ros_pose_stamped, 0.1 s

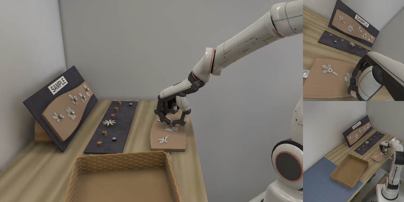R 95 -473 30, 1 -2 -100, 42 -91 2, 0, tips 25 51 155, 26 79 157, 9 64 90, -14 61 80, -31 60 72. Base. Camera 699 259 482, -54 -77 -35, -82 58 -1
pose: {position: {x: 0.0946, y: -0.4727, z: 0.0300}, orientation: {x: 0.976, y: 0.217, z: 0.003, w: 0.009}}
gripper: {position: 0.0000}
thumb: {thumb_x: 0.0246, thumb_y: 0.0509, thumb_z: 0.1551}
index: {index_x: 0.0259, index_y: 0.0792, index_z: 0.1568}
middle: {middle_x: 0.0094, middle_y: 0.0640, middle_z: 0.0895}
ring: {ring_x: -0.0141, ring_y: 0.0611, ring_z: 0.0797}
little: {little_x: -0.0313, little_y: 0.0597, little_z: 0.0723}
base: {forward: 0.0000, left: 0.0000, turn_left: 0.000}

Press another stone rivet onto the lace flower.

pose: {position: {x: 0.0946, y: -0.4732, z: 0.0251}, orientation: {x: 0.976, y: 0.217, z: 0.003, w: 0.009}}
gripper: {position: 0.0001}
thumb: {thumb_x: 0.0256, thumb_y: 0.0569, thumb_z: 0.1521}
index: {index_x: 0.0268, index_y: 0.0749, index_z: 0.1547}
middle: {middle_x: 0.0094, middle_y: 0.0636, middle_z: 0.0896}
ring: {ring_x: -0.0142, ring_y: 0.0611, ring_z: 0.0801}
little: {little_x: -0.0308, little_y: 0.0597, little_z: 0.0723}
